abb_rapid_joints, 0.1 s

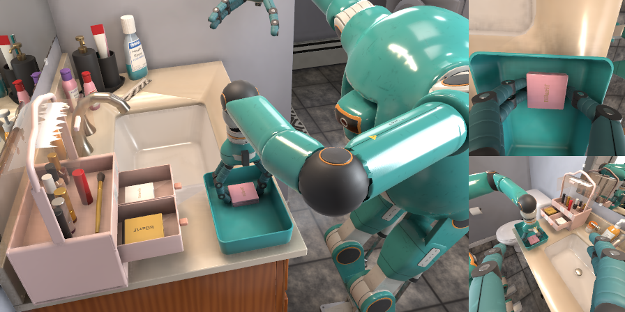R joints -5 101 64 135 123 -46 86, 371 -160 313, 49 73 -49, 85 -51 9, 126, tips 0 -75 146, 12 74 147, -12 74 147. L joints 102 52 -73 112 -90 87 -98, 436 77 20, 1 -1 -100, -100 1 -1, 58, tips 0 37 146, 12 -37 147, -12 -37 147. Torso joints 422. Camera 573 783 642, -14 -80 -59, -98 20 -5
T_ROB_R: MoveAbsJ [-5.2,101.5,63.9,135.0,123.4,-45.7,86.2], vmax, fine, tool0;
T_ROB_R: g_MoveTo 126.1;
T_ROB_R: Set_thumb [0.0,-74.9,145.6];
T_ROB_R: Set_index [11.5,73.6,146.7];
T_ROB_R: Set_middle [-11.5,73.6,146.7];
T_ROB_L: MoveAbsJ [102.3,52.1,-73.4,112.4,-90.0,87.1,-97.9], vmax, fine, tool0;
T_ROB_L: g_MoveTo 57.5;
T_ROB_L: Set_thumb [0.0,37.4,145.5];
T_ROB_L: Set_index [11.5,-37.1,146.7];
T_ROB_L: Set_middle [-11.5,-37.4,146.5];
Set_torso [422.5];

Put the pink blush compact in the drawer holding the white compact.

T_ROB_L: MoveAbsJ [102.2,52.1,-73.4,112.3,-90.0,87.0,-97.9], vmax, fine, tool0;
T_ROB_L: g_MoveTo 41.7;
T_ROB_L: Set_thumb [0.0,29.2,144.1];
T_ROB_L: Set_index [11.5,-31.4,145.7];
T_ROB_L: Set_middle [-11.5,-31.9,145.6];
